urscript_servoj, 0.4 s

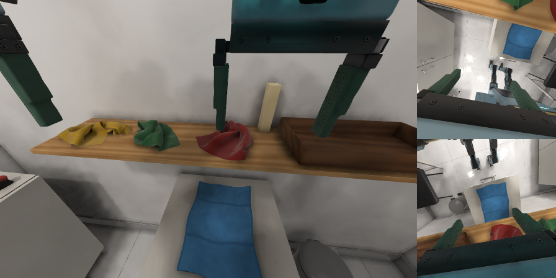R joints 160 18 -86 90 -46 105 -100, 363 -42 1272, 0 0 -100, 0 100 0, 110. L joints 23 136 42 106 -34 102 -138, 326 284 1283, 0 0 -100, 0 -100 0, 110. Torso joints 418. Base. Head 8 32. Camera 196 12 1347, 84 11 -53, 13 -99 0
servoj([2.7848, 0.3107, -1.4950, 1.5765, -0.8111, 1.8367, -1.7393]) # right
rq_move(0) # right
servoj([0.3964, 2.3695, 0.7296, 1.8564, -0.5987, 1.7792, -2.4062]) # left
rq_move(0) # left
set_torso([0.418])
set_base([0.000, 0.000, 0.0000])
set_head([0.1351, 0.5631])

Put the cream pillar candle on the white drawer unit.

servoj([2.7721, 0.3531, -1.5103, 1.6133, -0.9498, 1.8027, -1.7877]) # right
rq_move(7) # right
servoj([0.3953, 2.3714, 0.7302, 1.8556, -0.5981, 1.7785, -2.4061]) # left
set_head([0.1364, 0.5616])
